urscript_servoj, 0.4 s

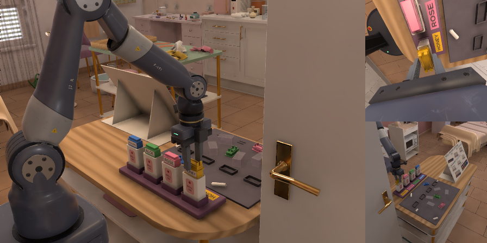R joints 20 30 99 0 50 -105, 433 -138 146, 0 0 -100, 100 -10 0, 34. Torso joints 543. Base. Camera -258 -742 647, 68 63 -38, 66 -75 -5
servoj([0.3560, 0.5278, 1.7344, 0.0003, 0.8800, -1.8307])
rq_move(177)
set_torso([0.543])
set_base([0.000, 0.000, 0.0000])

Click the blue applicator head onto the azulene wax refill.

servoj([0.3539, 0.5025, 1.7241, 0.0001, 0.9169, -1.8284])
rq_move(167)
set_base([0.000, 0.000, 0.0001])
